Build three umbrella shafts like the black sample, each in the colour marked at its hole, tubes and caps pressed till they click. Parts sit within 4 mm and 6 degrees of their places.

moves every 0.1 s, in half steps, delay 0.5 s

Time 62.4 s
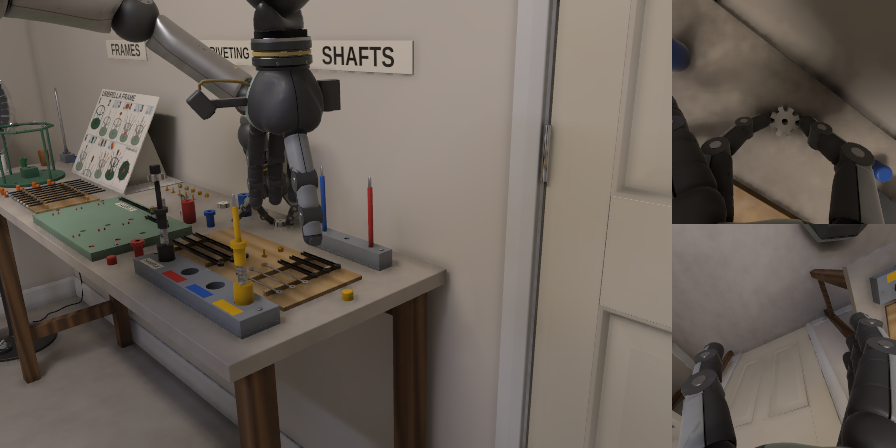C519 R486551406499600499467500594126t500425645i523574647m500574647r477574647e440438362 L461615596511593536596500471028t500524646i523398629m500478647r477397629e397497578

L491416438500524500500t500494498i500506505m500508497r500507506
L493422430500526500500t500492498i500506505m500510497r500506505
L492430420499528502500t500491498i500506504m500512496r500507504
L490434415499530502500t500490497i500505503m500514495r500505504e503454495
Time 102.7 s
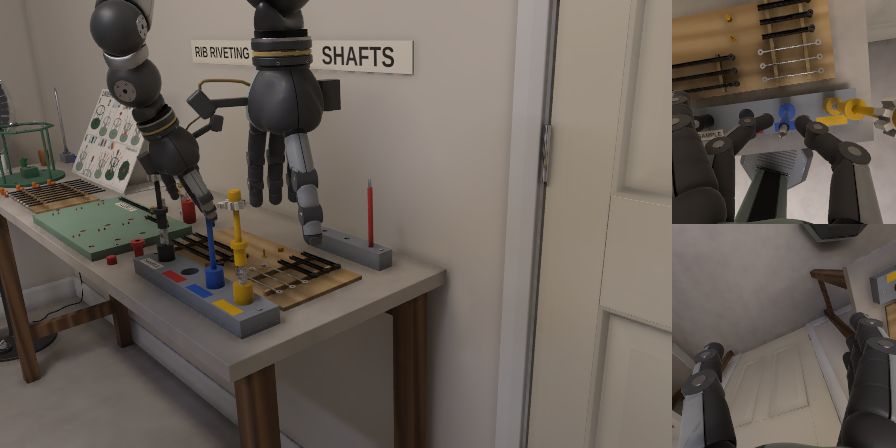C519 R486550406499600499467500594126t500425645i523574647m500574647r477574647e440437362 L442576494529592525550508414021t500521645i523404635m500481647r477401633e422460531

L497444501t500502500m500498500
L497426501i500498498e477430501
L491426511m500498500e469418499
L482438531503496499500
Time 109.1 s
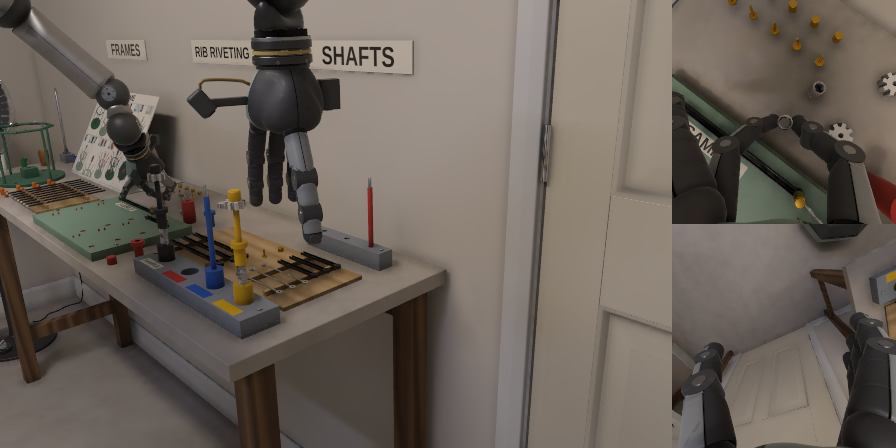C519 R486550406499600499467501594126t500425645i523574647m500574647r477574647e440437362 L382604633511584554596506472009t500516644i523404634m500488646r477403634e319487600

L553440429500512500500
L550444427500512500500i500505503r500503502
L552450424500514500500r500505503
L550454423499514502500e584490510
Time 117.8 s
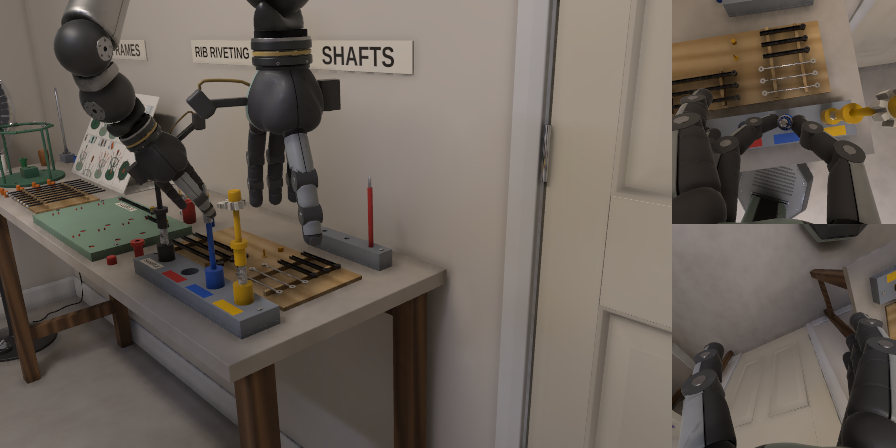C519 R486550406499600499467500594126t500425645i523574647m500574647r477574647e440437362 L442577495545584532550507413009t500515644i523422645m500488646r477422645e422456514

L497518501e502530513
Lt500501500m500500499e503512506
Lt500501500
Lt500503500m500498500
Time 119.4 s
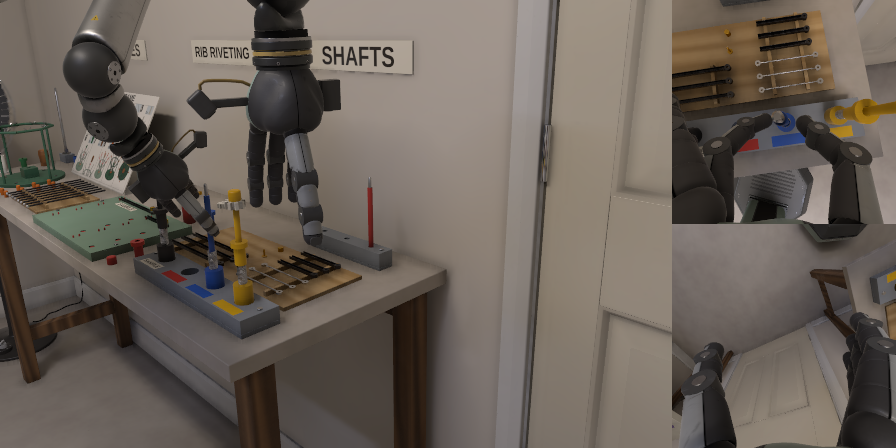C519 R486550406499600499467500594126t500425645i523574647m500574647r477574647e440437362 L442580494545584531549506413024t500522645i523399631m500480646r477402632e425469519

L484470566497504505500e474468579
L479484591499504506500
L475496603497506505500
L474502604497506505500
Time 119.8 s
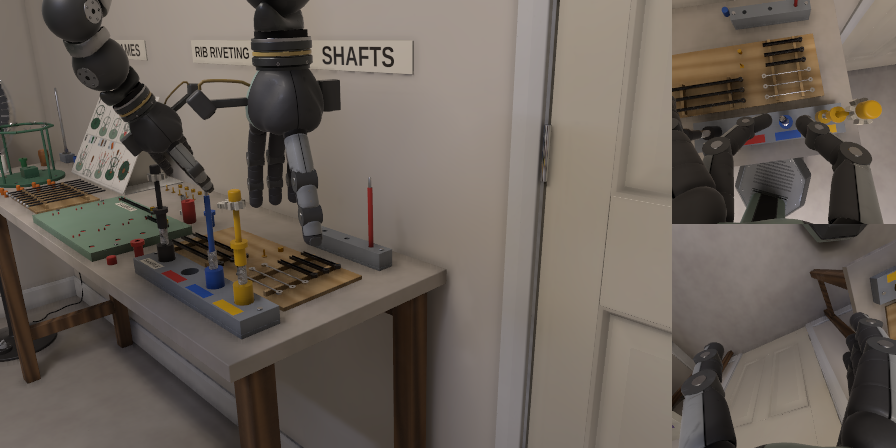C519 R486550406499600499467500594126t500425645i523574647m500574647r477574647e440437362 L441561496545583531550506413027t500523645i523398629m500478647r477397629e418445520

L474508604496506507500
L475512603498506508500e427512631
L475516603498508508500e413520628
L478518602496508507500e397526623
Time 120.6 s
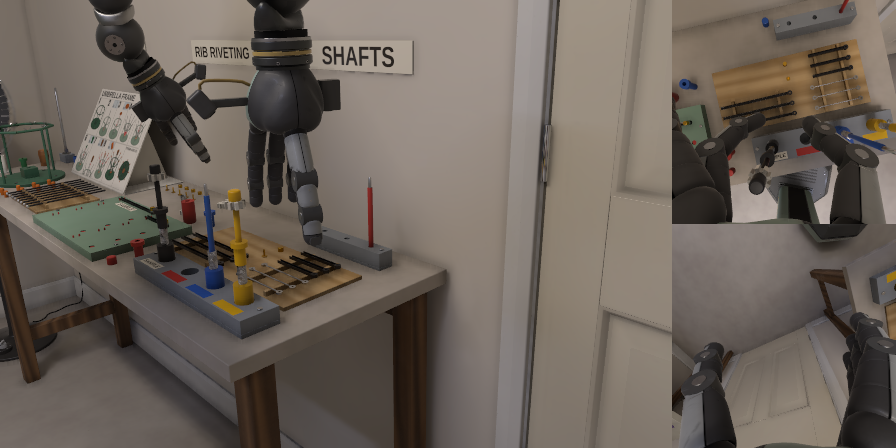C519 R486550406499600499467500594126t500425645i523574647m500574647r477574647e440437362 L433559533540588525542507410038t500529645i523398629m500473647r477397629e400441562

L476536601496506507500e374596553
L479536596497506505500e393584532
L480542594498508508500e413562516
L480548594498508508500e436548508
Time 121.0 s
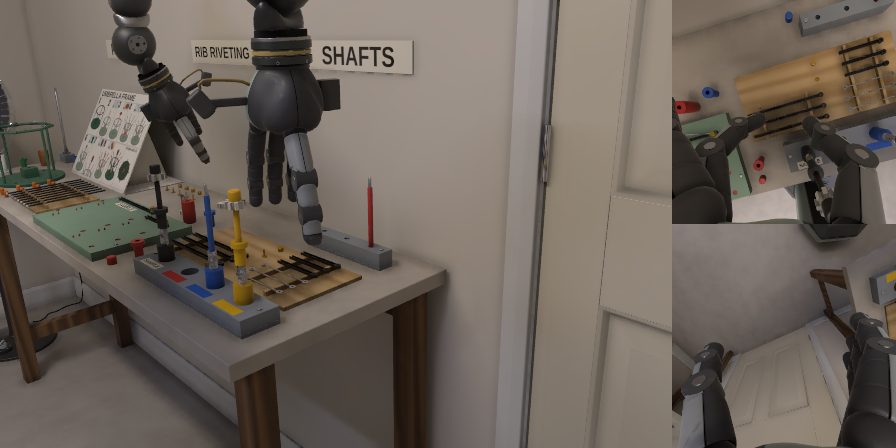C519 R486550406499600499467500594126t500425645i523574647m500574647r477574647e440437362 L429564554536591520536506407038t500529645i523398629m500473647r477397629e376451589

L481556588499506506500e459536504
L481564579499506506500
L483574571497506505500
L489576556498506503500
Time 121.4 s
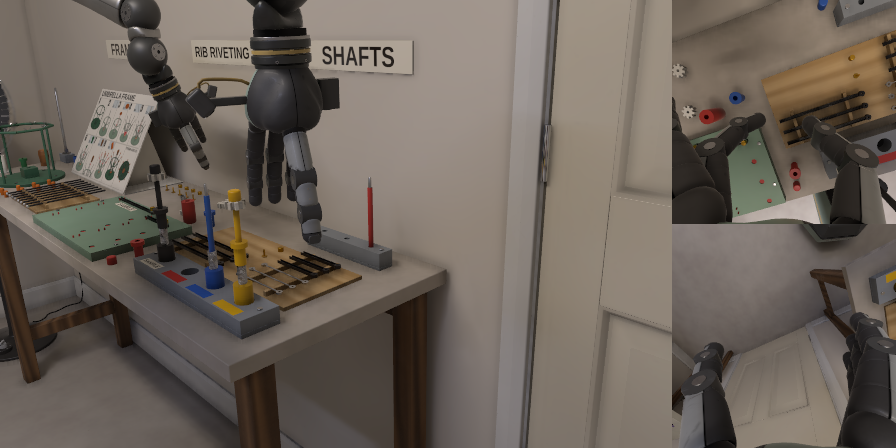C519 R486550406499600499467500594126t500425645i523574647m500574647r477574647e440437362 L423574578530594515530505405038t500529645i523398629m500473647r477397629e344475602

L492568535498504503500
L494552515499502502500
L496530503
hold
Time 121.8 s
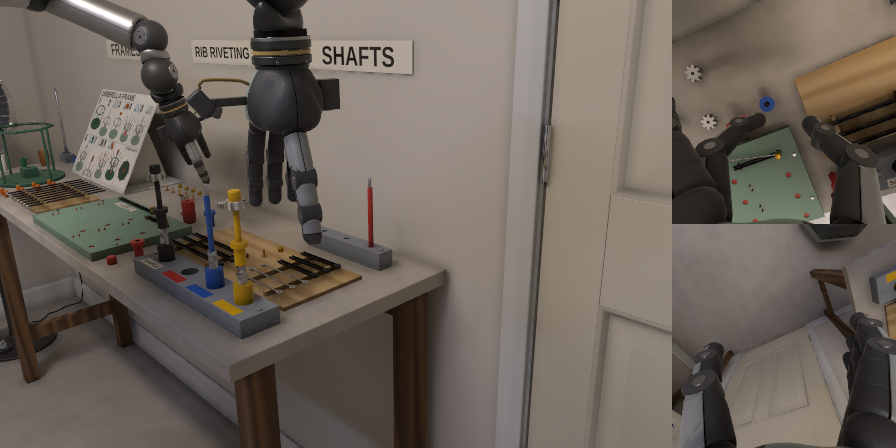C519 R486550406499600499467500594126t500425645i523574647m500574647r477574647e440437362 L420588595526596511526504403038t500529645i523398629m500473647r477397629e338481603

hold
hold
hold
hold
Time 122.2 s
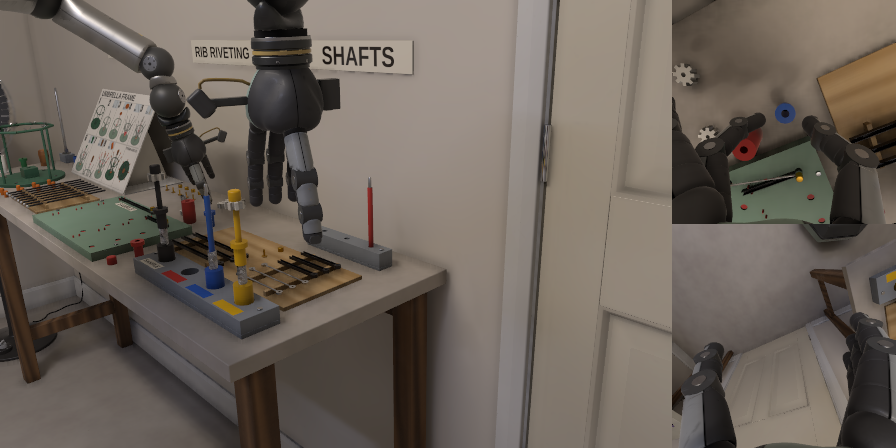C519 R486550406499600499466501594126t500425645i523574647m500574647r477574647e440437362 L418600601524597509523504403038t500529645i523398629m500473647r477397629e341485603

L501498498
L502498497
hold
hold
hold
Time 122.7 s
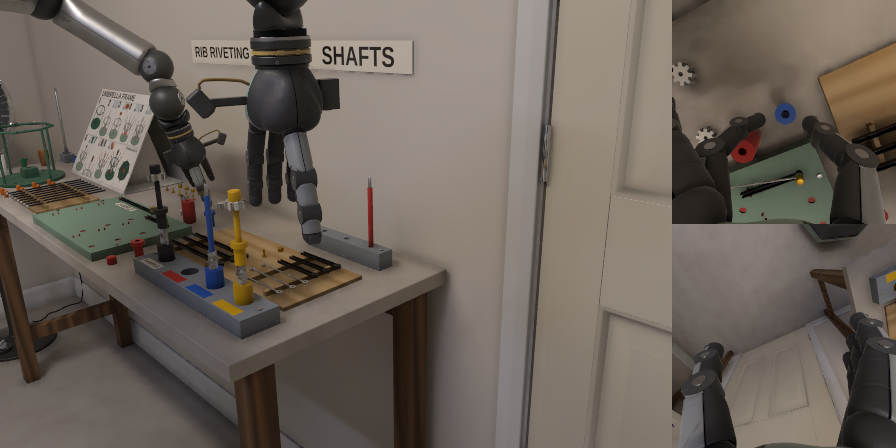C519 R486550406499600499467501594126t500425645i523574647m500574647r477574647e440437362 L418600600524596510523504403038t500529645i523398629m500473647r477397629e341485603

L497508498
L497522498
L497530498
L498532499t500498500m500502500
L498528499t500495500m500505500
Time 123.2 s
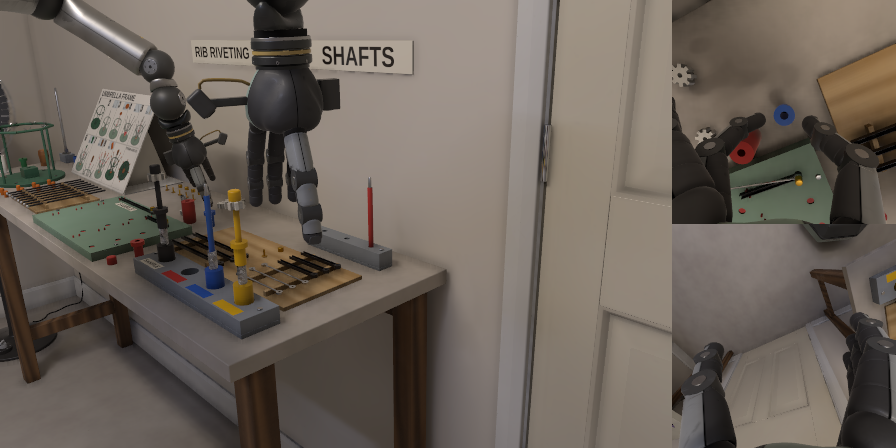C519 R486550406499600499467501594126t500425645i523574647m500574647r477574647e440437362 L419600600524596510524504403038t500529645i523398629m500473647r477397629e342485603

L498520499
Lt500495500m500505500
L497502498t500495500m500505500
L498498499t500495500m500505500
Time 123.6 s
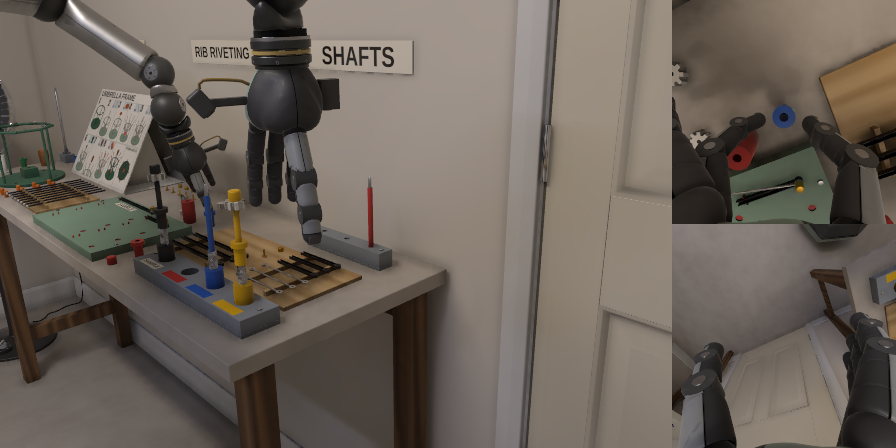C519 R486550406499600499467501594126t500425645i523574647m500574647r477574647e440437362 L419604600524597510523504403038t500529645i523398629m500473647r477397629e343486602

Lt500495500m500505500
Lt500499500m500501500
L498494499t500495498i500502502m500509497r500501501
L499476497t500491496i500505504m500516493r500505504
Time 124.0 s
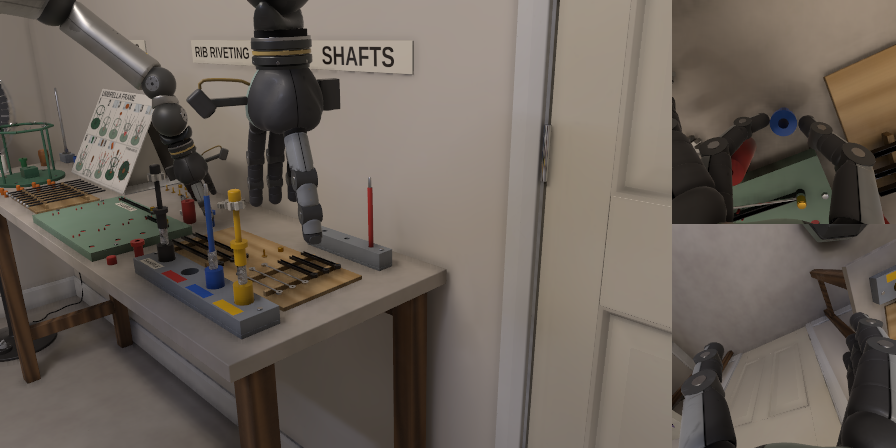C519 R486550406499600499467501594126t500425645i523574647m500574647r477574647e440437362 L419609600524597510523504403028t500524645i523398629m500478647r477397629e346488602

L498454495t500488495i500506505m500520491r500507506
L500428488i500506505m500518493r500507505e480472503
L502406480t500488496i500506505m500518493r500506505
L503400465i500507505r500506505
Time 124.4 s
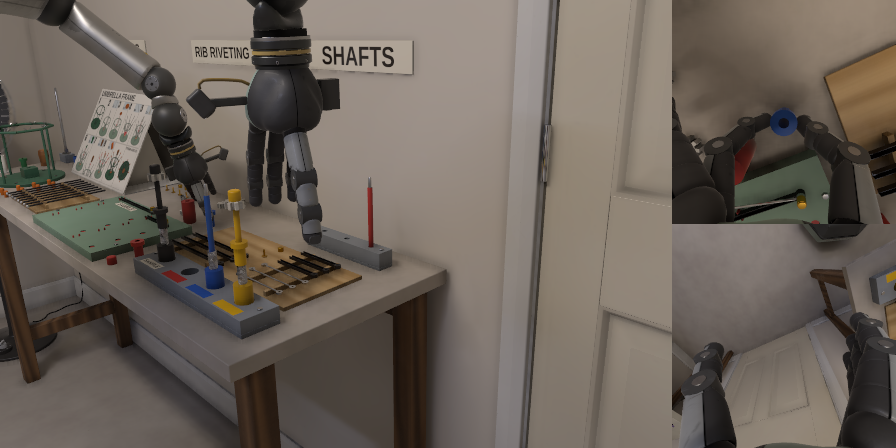C519 R486550406499600499467500594126t500425645i523574647m500574647r477574647e440437362 L419609600524596510523504403023t500521645i523398629m500480647r477397629e346488602

L506402453i500507505r500507504
L510410441i500507504r500506504
L511418431i500507504r500505503
L513424420i500507504r500507504
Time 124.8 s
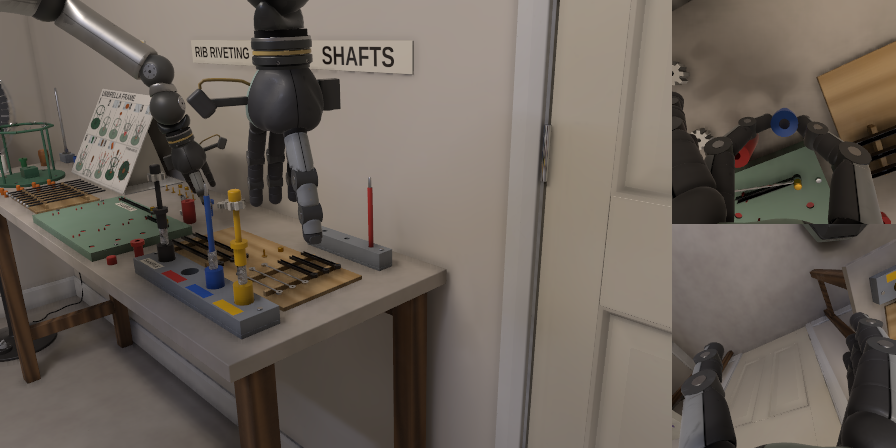C519 R486550406499600499467501594126t500425645i523574647m500574647r477574647e440437362 L419597599525596510524504403020t500520644i523404634m500482646r477405635e340483603

L514430414i500507504r500505503e556462494
L516440410i500507503r500504502e569458491
L516446406r500503501e576464487
L516452401499502502500e583464482
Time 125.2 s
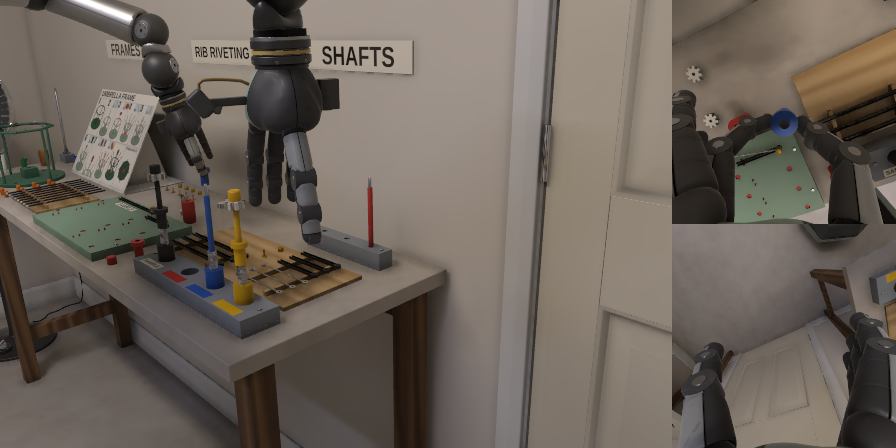C519 R486550406499600499467501594126t500425645i523574647m500574647r477574647e440437362 L421577588525596510524504403020t500520644i523412640m500482646r477412640e338478603

L517456400i500501501r500503501
L519460396r500503501e598448463
L517466395e604440448
L517470395e600438439
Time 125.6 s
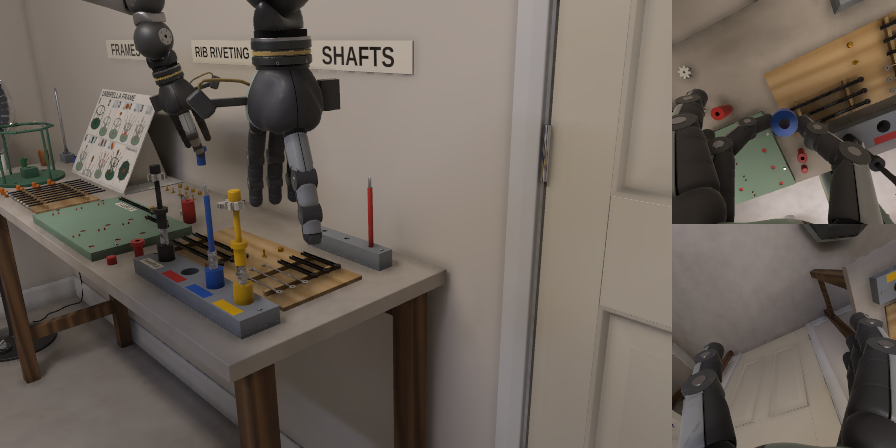C519 R486550406499600499467501594126t500425645i523574647m500574647r477574647e440437362 L424564572525596510524504403020t500520644i523419644m500482646r477417643e347472602

L515476394e596438426
L515480394e594446417
L517484395e588466416
L519490396e583480413
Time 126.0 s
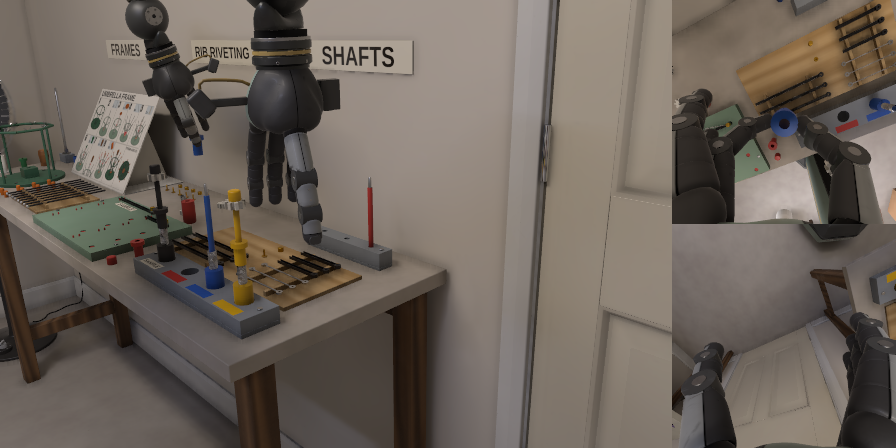C519 R486550406499600499467501594126t500425645i523574647m500574647r477574647e440437362 L429554548524597510523504403020t500520644i523422645m500482646r477421644e371459593

L518496393e577474399
L518504393e569472392
L515514403e560490401
L510524428
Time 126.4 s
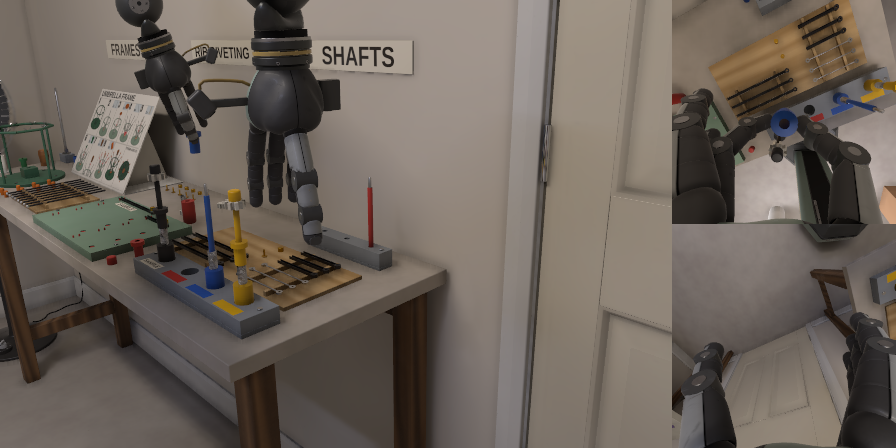C519 R486550406499600499467500594126t500425645i523574647m500574647r477574647e440437362 L432550528524597510523505403020t500520644i523422645m500482646r477422645e387449581

L505528457
L500518484
hold
hold
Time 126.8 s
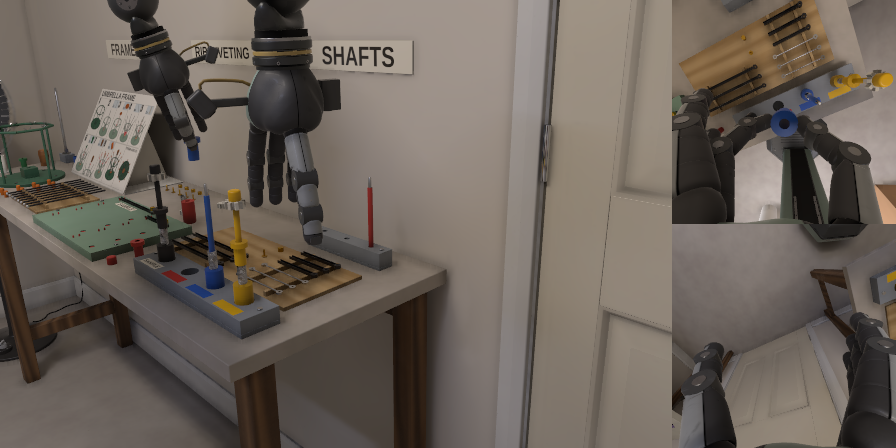C519 R486550406499600499467501594126t500425645i523574647m500574647r477574647e440437362 L437549505524597510523505403020t500520644i523422645m500482646r477422645e404443559

L497498501
hold
L502498501
L506500506
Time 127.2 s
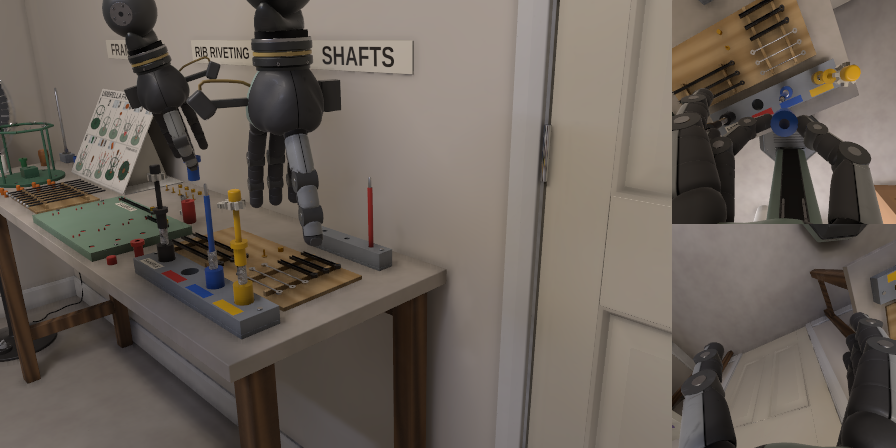C519 R486551406499600499467500594126t500425645i523574647m500574647r477574647e440437362 L439554493524597510523505403020t500520644i523422645m500482646r477422645e411446548

L507500508
L506500510
L505498507
L506498506
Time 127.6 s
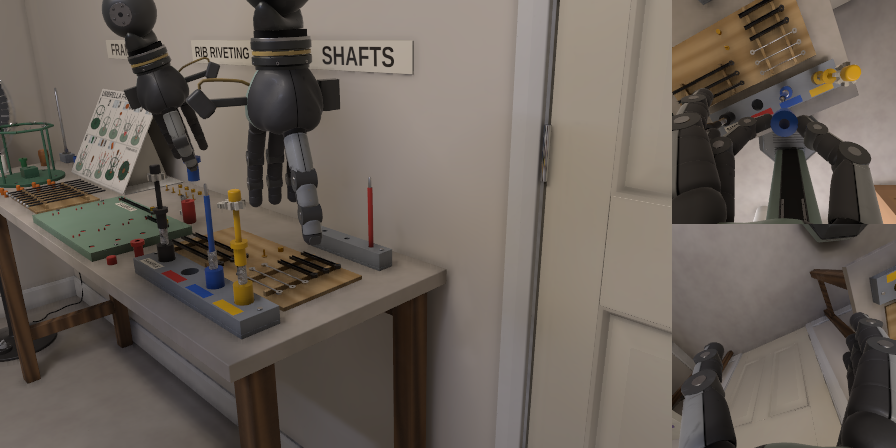C519 R486550406499600499467500594126t500425645i523574647m500574647r477574647e440437362 L439554493524597510523504403020t500520644i523422645m500482646r477422645e411446548

L504502505
L504504505
L502506505
L500508504
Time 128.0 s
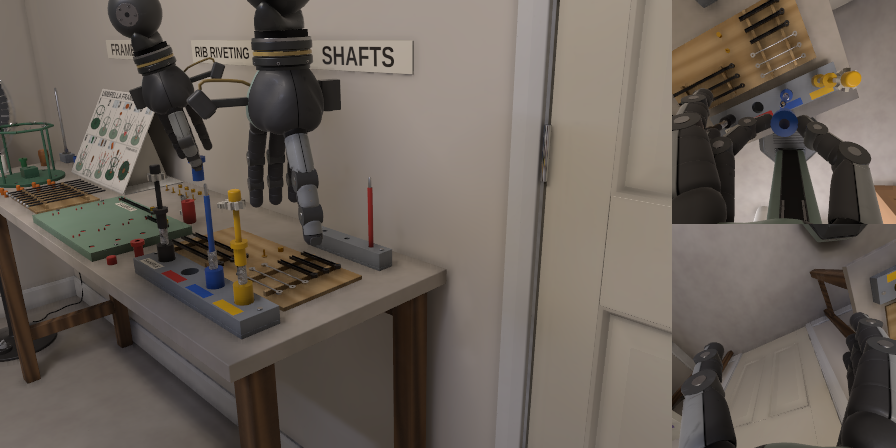C519 R486550406499600499467500594126t500425645i523574647m500574647r477574647e440437362 L440554495524597510523504403020t500520644i523422645m500482646r477422645e411446549

L496510503
L497510501
L497510501
L497508501
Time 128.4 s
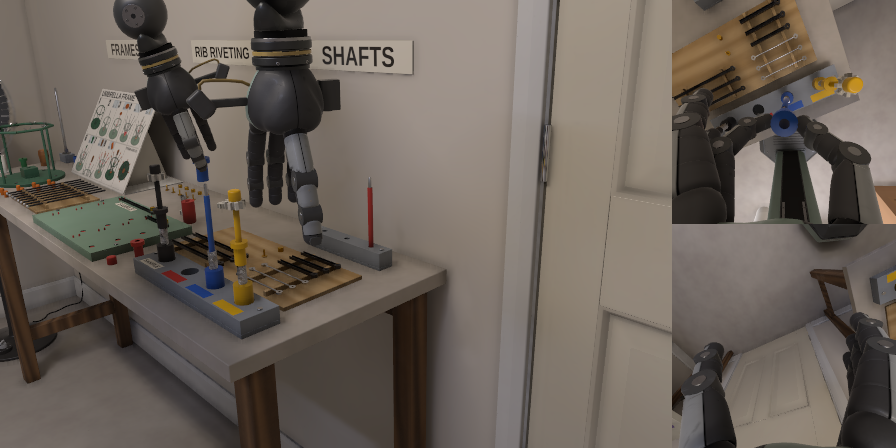C519 R486550406499600499467500594126t500425645i523574647m500574647r477574647e440437362 L442555495524597510523504403020t500520644i523422645m500482646r477422645e411447550

L496508500
L497508501
L497510501
L497510501
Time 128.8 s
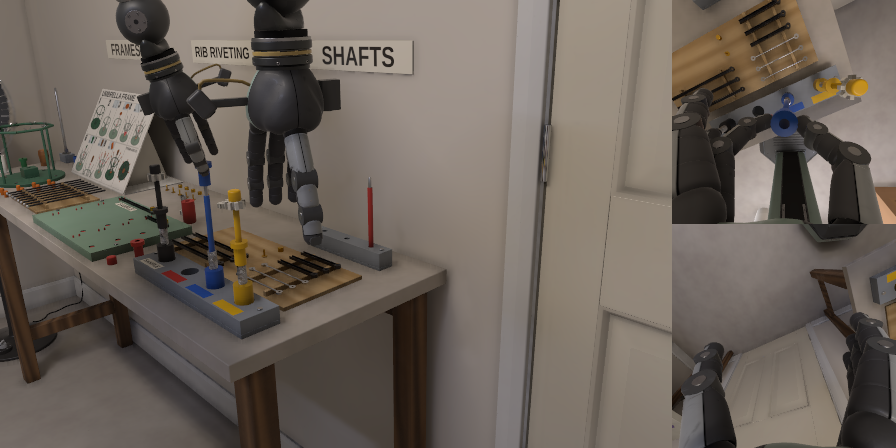C519 R486550406499600499467500594126t500425645i523574647m500574647r477574647e440437362 L442557496524597510523504403020t500520644i523422645m500482646r477422645e412449550

L497510501
L497510501
L496510503
L496508503
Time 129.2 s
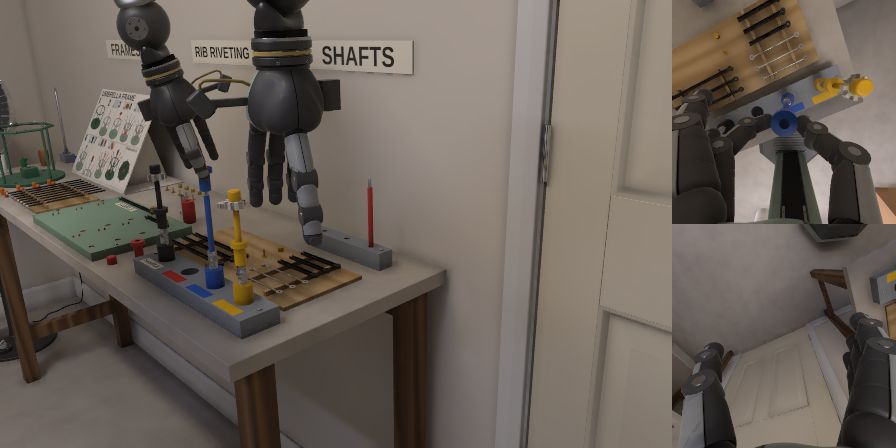C519 R486550406499600499467500594126t500425645i523574647m500574647r477574647e440437362 L442559496524597510523504403020t500520644i523422645m500482646r477422645e413450550

hold
hold
hold
hold
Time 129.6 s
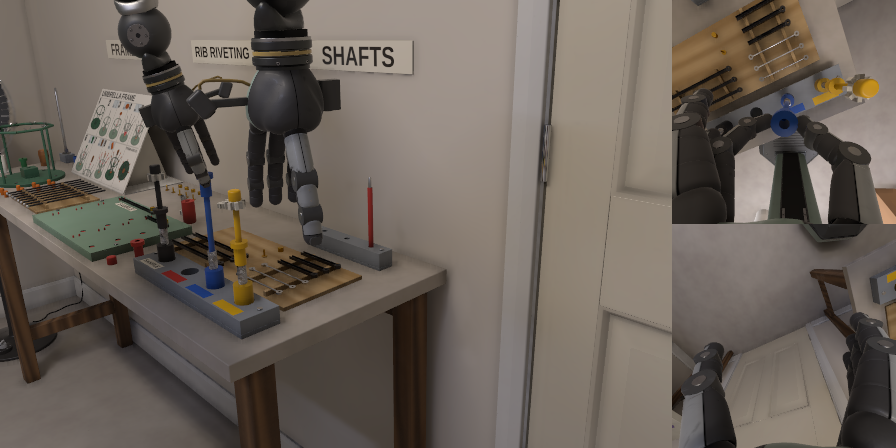C519 R486550406499600499467500594126t500425645i523574647m500574647r477574647e440437362 L442562496524597510523504403020t500520644i523422645m500482646r477422645e413452549

hold
L496500503
hold
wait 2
L497512501
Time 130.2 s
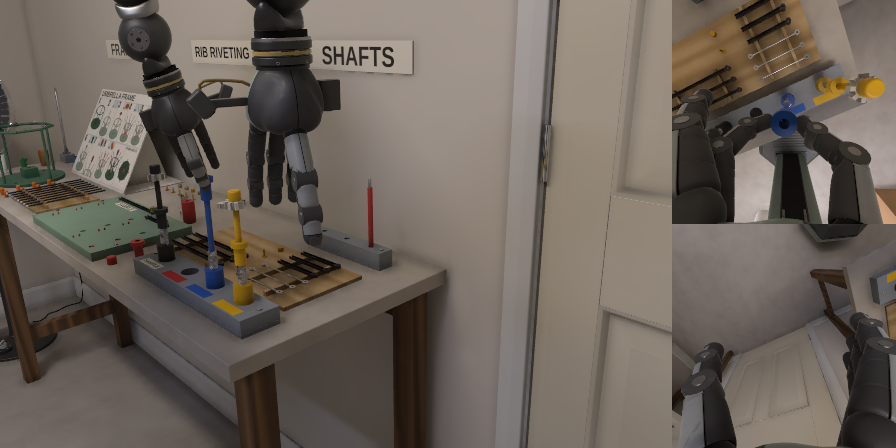C519 R486550406499600499467500594126t500425645i523574647m500574647r477574647e440437362 L442563496524597510523504403020t500520644i523422645m500482646r477422645e414453549

L496528500
L497546498
L498560499
L497566498e518544485
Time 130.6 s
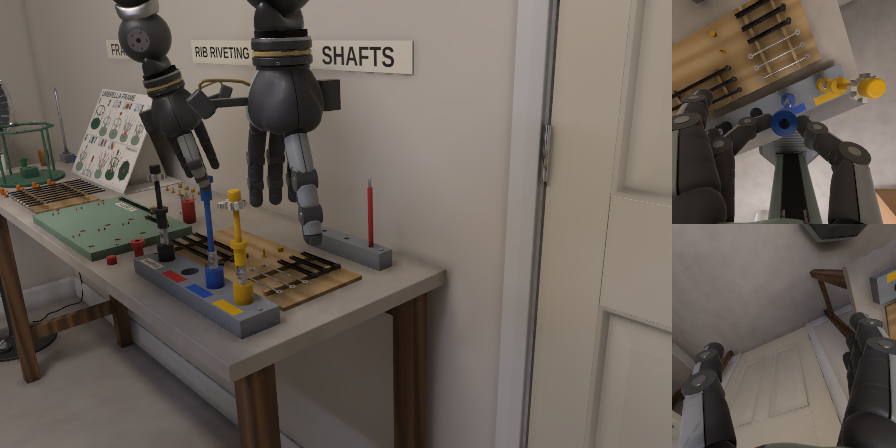C519 R486550406499600499467500594126t500425645i523574647m500574647r477574647e440437362 L442563496524597510523504403020t500520644i523422645m500482646r477422645e414453549

L497564498t500490497m500513496
L497550498t500497499m500505499
L497534498t500501500m500500499
L497518501m500500499
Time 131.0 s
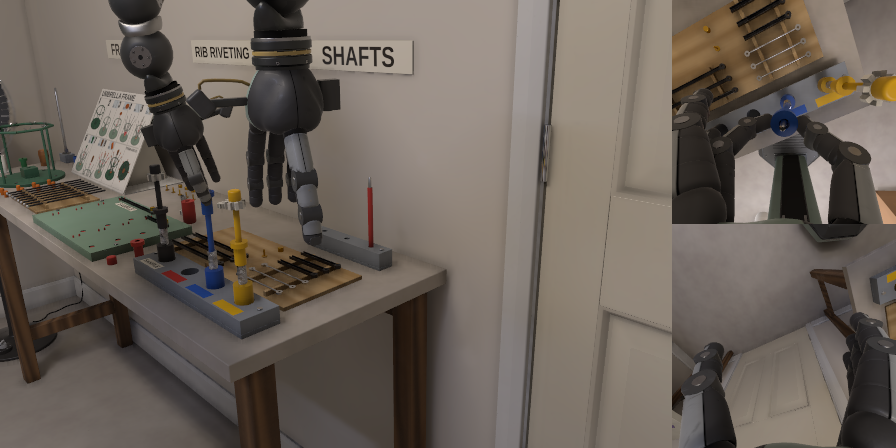C519 R486550406499600499467500594126t500425645i523574647m500574647r477574647e440437362 L442573495524597510523504403020t500520644i523422645m500482646r477422645e417460548

L497504501t500501500m500500499
Lt500501500m500499500
Lt500503500m500498500
Lt500506500i500492496m500495500r500492496
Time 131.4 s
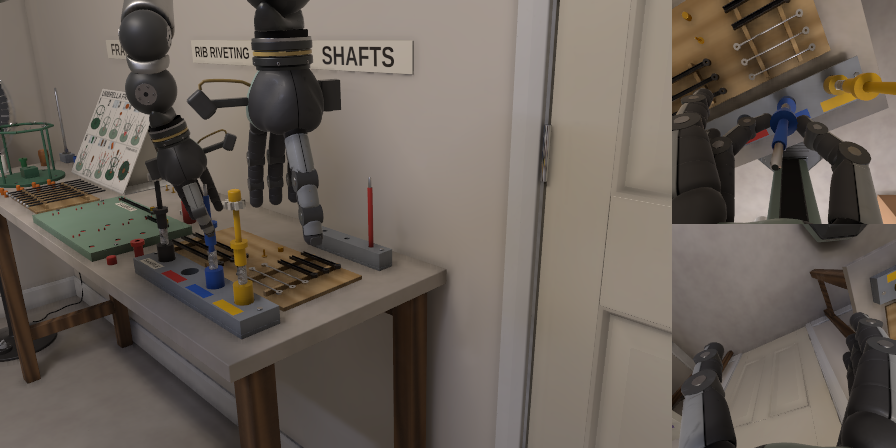C519 R486550406499600499467500594126t500425645i523574647m500574647r477574647e440437362 L442584495524597510523504403021t500520644i523422645m500481646r477422645e419466546

L497496501i500486492r500486493
L497478501i500486492r500486492
L497458501i500487491r500487491
L497436501i500488491r500489491
L496420503i500490492r500491493
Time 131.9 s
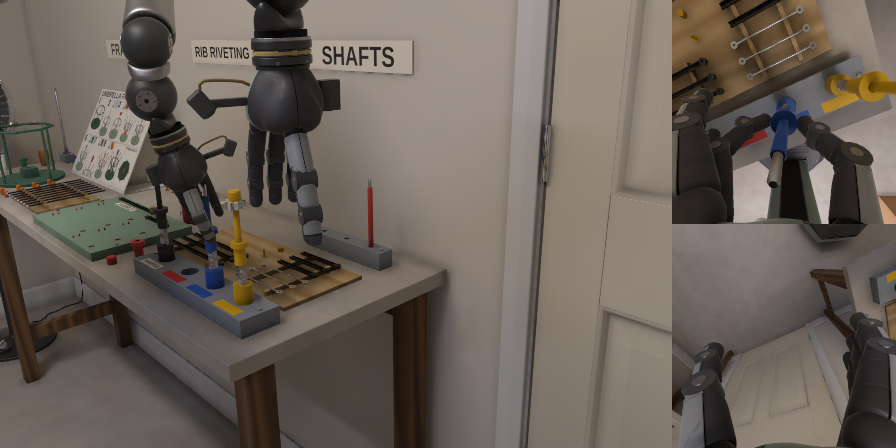C519 R486550406499600499467500594126t500425645i523574647m500574647r477574647e440437362 L442585495524597510523504403026t500523645i523422645m500479646r477422645e419468545

L497414501
L496418503t500502500m500497500r500497497
L490434517500496500500t500503500m500496500
L486450538499494502500r500499499
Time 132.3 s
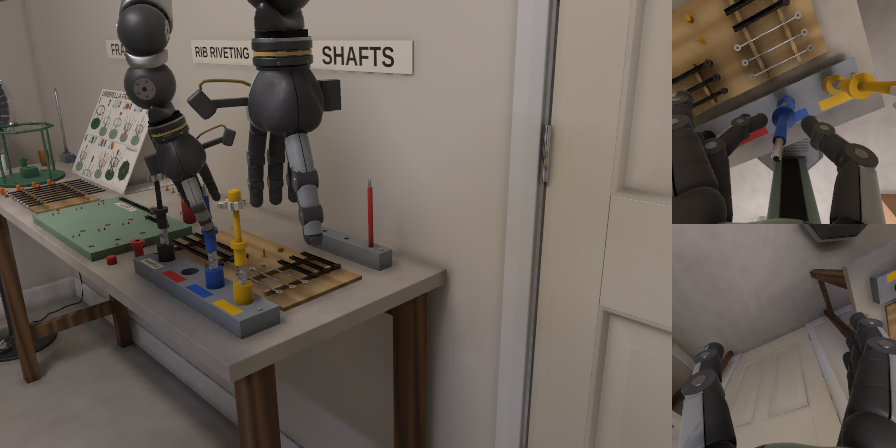C519 R486550406499600499467500594126t500425645i523574647m500574647r477574647e440437362 L442577495524597510523504403035t500528645i523404635m500475646r477404634e418462546

L475468566499492502500r500499500e457474556
L469480588499490502500
L463490599498488503500
L463498603498486503500
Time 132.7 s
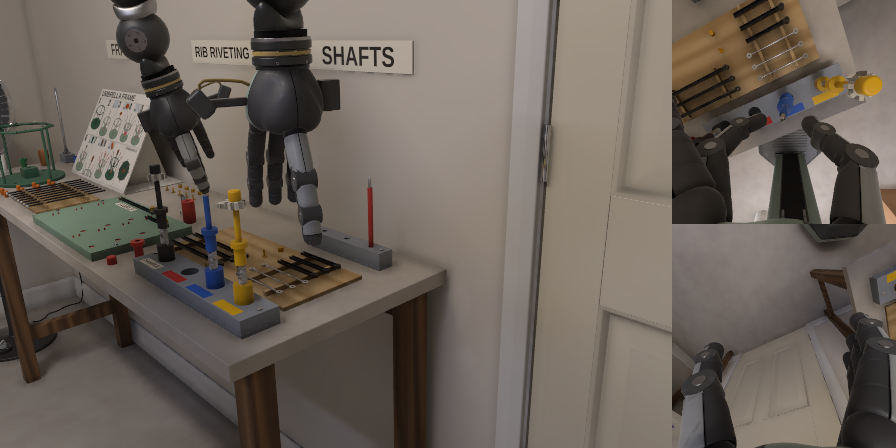C519 R486550406499600499467500594126t500425645i523574647m500574647r477574647e440437362 L442560496524596510524504403038t500529645i523398630m500473646r477399630e412451550

L464504601497486501500
L464506601497486501500e419514579
L465510600498484503500e420516570
L464512597498484503500e417520563
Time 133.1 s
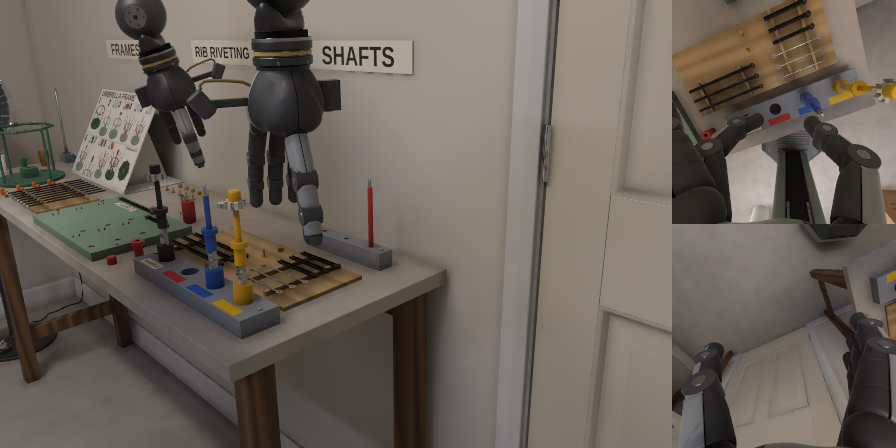C519 R486550406499600499467500594126t500425645i523574647m500574647r477574647e440437362 L436555513522597511531503405041t500531645i523398630m500471646r477397629e401447566

L465516600498484503500
L466516598498484503500
L465520600498482503500e410548551
L465522600499482502500e409554543
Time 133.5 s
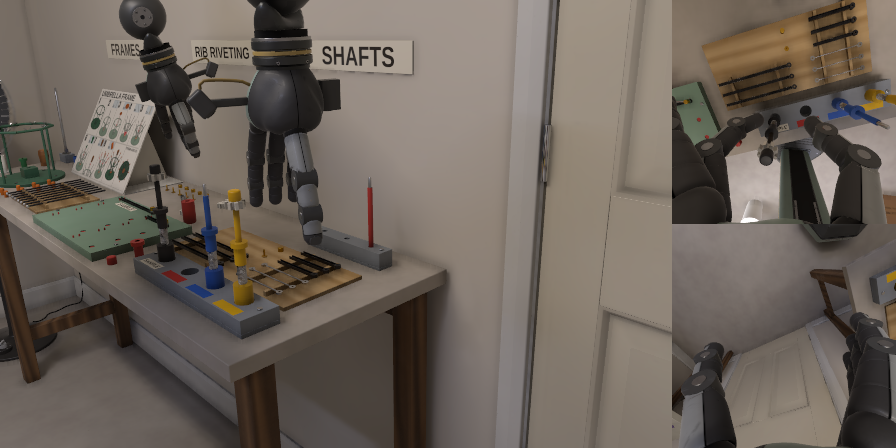C519 R486550406499600499467500594126t500425645i523574647m500574647r477574647e440437362 L429557535519598511541502409042t500531645i523398630m500471646r477398629e384450584

L466524598499482502500
L468524594498482503500
L469526593498482503500
L468530594499482502500e433548513
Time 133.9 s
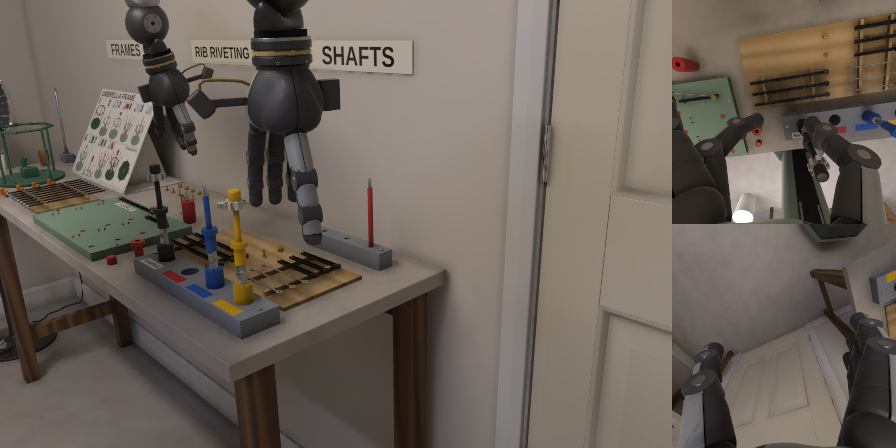C519 R486550406499600499467500594126t500425645i523574647m500574647r477574647e440437362 L421560556515598511552501415042t500531645i523398630m500471646r477398629e363458596

L467534592499482502500e443540507
L465538595498482503500e454536504
L470538591499484502500e465532501
L469542588499484502500
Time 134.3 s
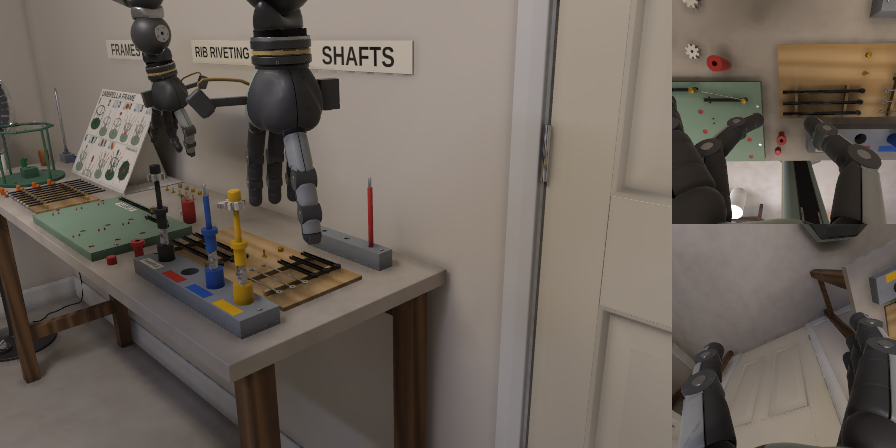C519 R486550406499600499467500594126t500425645i523574647m500574647r477574647e440437362 L414566578512599511563501422042t500531645i523398630m500471646r477398629e345468602

L470548586499484502500
L472552583499486502500
L472560578499486502500
Re503500504 L474566570499488502500e515526502
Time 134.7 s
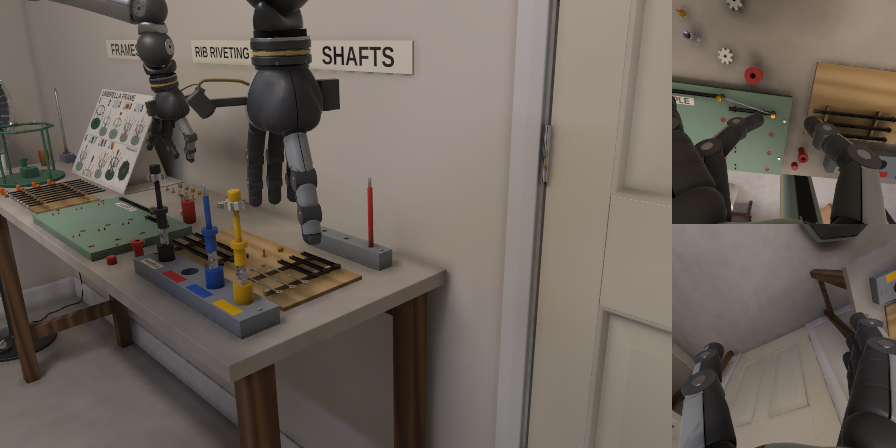C519 R486550406499600499467500594126t500425645i523574647m500574647r477574647e440437362 L408573596509599510571501430042t500531645i523398630m500471646r477398629e336475603

L478574561499488502500
L481580547499488502500
L492566527500492500500
L496550511500496500500
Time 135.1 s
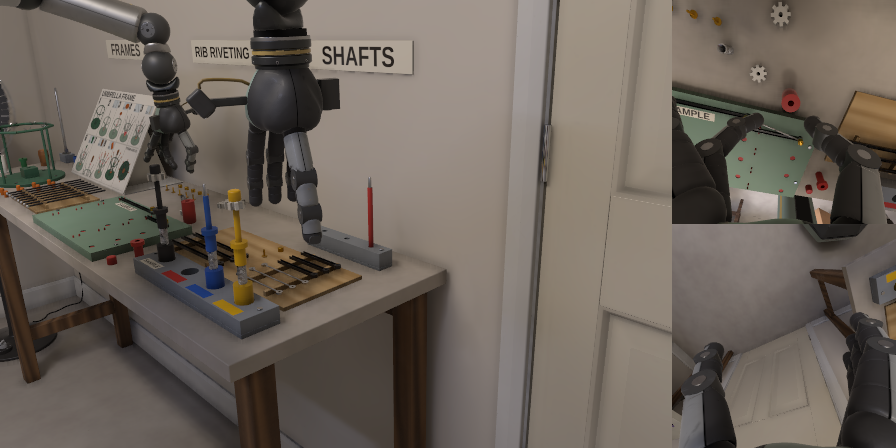C519 R486550406499600499467500594126t500425645i523574647m500574647r477574647e440437362 L401587616505599509580501440042t500531645i523398630m500471646r477398629e332480603

L499524502
L499504497501498498500
hold
hold
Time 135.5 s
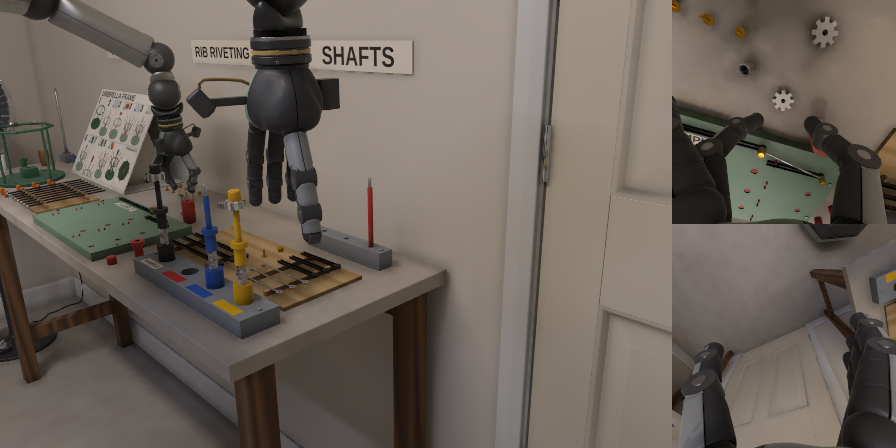C519 R486550406499600499467501594126t500425645i523574647m500574647r477574647e440437362 L398602627503600508584502446042t500531645i523398630m500471646r477398629e337484603

hold
hold
hold
L500498496
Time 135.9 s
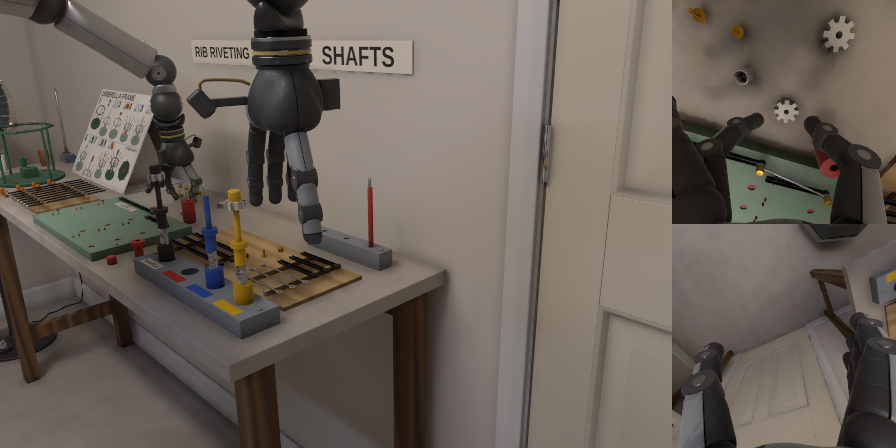C519 R486550406499600499467501594126t500425645i523574647m500574647r477574647e440437362 L398607628503600508585501447042t500531645i523398630m500471646r477398629e340487603

L500498496
hold
hold
L499510497
L498522495
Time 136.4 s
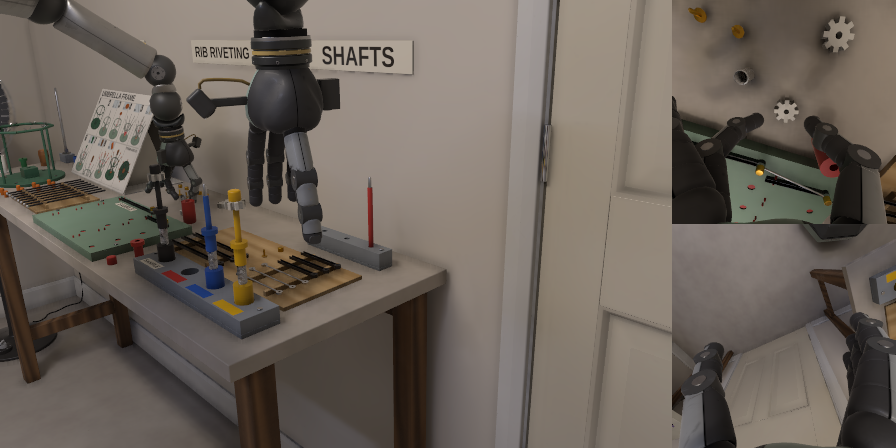C519 R486550406499600499467501594126t500425645i523574647m500574647r477574647e440437362 L398606628504600508585501447042t500531645i523398630m500471646r477398629e340487603

L498530495
L499534497t500499500m500501500
L499528497t500496500m500504500
L498520499
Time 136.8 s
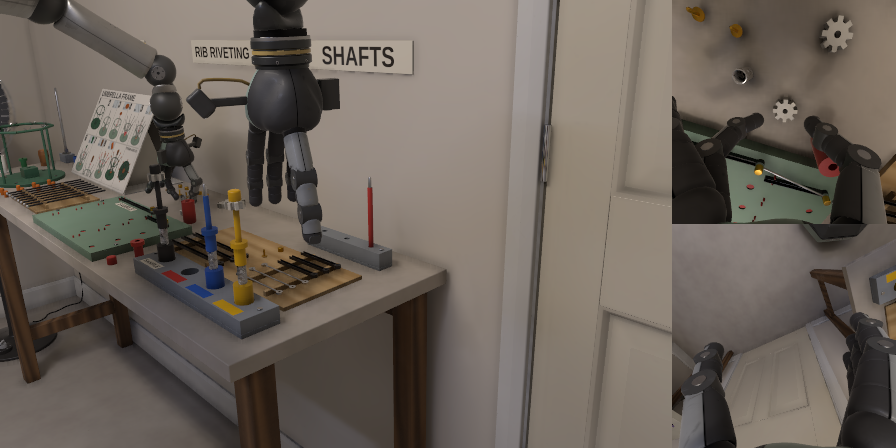C519 R486550406499600499467501594126t500425645i523574647m500574647r477574647e440437362 L398607627504600508585501447042t500531645i523398630m500471646r477398629e340487603

L498510499t500496500
L496508500t500496501m500504501
hold
Lt500496500
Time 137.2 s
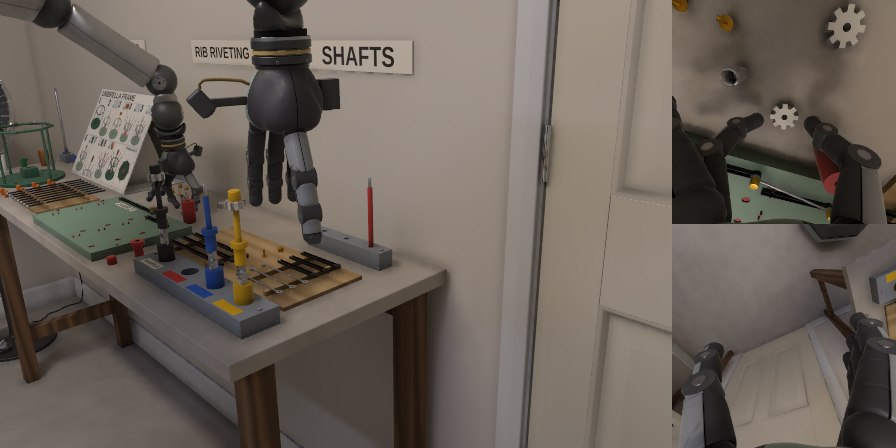C519 R486550406499600499467501594126t500425645i523574647m500574647r477574647e440437362 L398613627503600508585501447042t500531645i523398630m500471646r477398629e343489602

Lt500495500m500505500
L496508500t500494500m500506500
L496496500
L494478499t500494500m500505500
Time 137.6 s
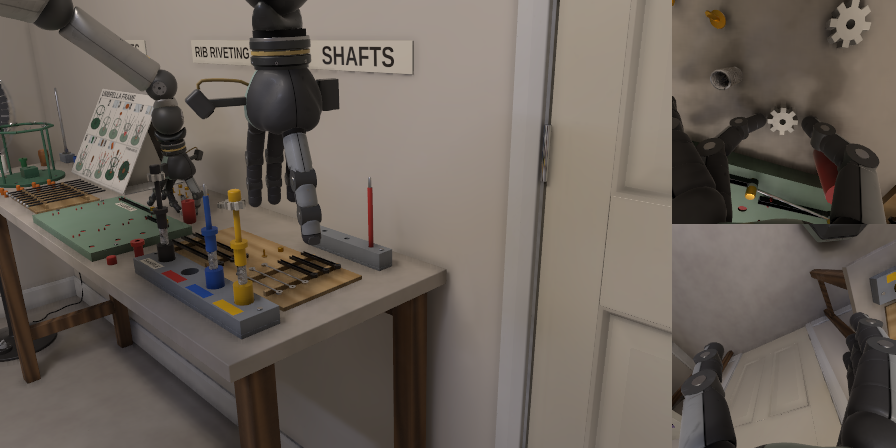C519 R486550406499600499467500594126t500425645i523574647m500574647r477574647e440437362 L398615626504600508585501447036t500528645i523398630m500474646r477398629e344490602

L499450493t500498499m500504499
L503428483t500494498i500503503m500512496r500502501
L506416464t500490496i500506505m500518493r500505504
L512410450t500488496m500519493r500506505
